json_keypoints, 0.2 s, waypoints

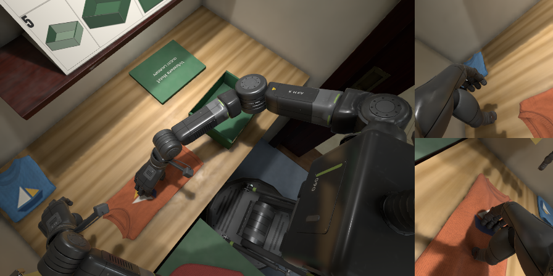R 480 115 16, 0 1 -100, 24 97 1, 47, tips 15 15 124, 21 77 125, 4 78 124, -13 79 122, -27 82 109. L 611 298 142, 8 -2 -100, -97 22 -8, 57, tips 15 -11 125, 21 -83 126, 4 -83 125, -13 -84 122, -27 -85 110. Base. Camera 296 172 857, 11 -34 -93, -89 -45 6
{"right": {"points": [479.5, 114.6, 135.9, 472.1, 82.8, 15.7, 487.9, 148.0, 16.2], "thumb": [14.9, 15.2, 124.2], "index": [20.9, 76.9, 125.2], "middle": [4.1, 77.7, 124.3], "ring": [-12.8, 78.6, 121.7], "little": [-27.2, 81.6, 109.5]}, "left": {"points": [601.4, 300.9, 262.0, 573.5, 306.9, 139.3, 648.2, 289.9, 145.5], "thumb": [14.6, -11.1, 124.6], "index": [21.3, -82.9, 125.5], "middle": [3.7, -83.0, 125.2], "ring": [-12.8, -83.6, 121.8], "little": [-27.1, -85.0, 109.5]}, "base": [0.0, 0.0, 0.000]}

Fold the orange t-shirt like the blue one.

{"right": {"points": [479.4, 115.3, 132.6, 474.0, 92.6, 12.6, 485.1, 137.7, 12.6], "thumb": [16.5, 34.4, 121.2], "index": [20.9, 68.4, 124.0], "middle": [4.1, 74.6, 124.3], "ring": [-12.8, 72.7, 121.7], "little": [-27.2, 74.6, 109.5]}, "left": {"points": [601.1, 301.4, 262.4, 573.0, 307.5, 139.6, 648.0, 290.4, 145.9], "thumb": [14.7, -10.9, 124.6], "index": [21.3, -83.1, 125.5], "middle": [3.7, -83.1, 125.2], "ring": [-12.7, -83.8, 121.8]}, "base": [-0.1, 0.7, 0.000]}
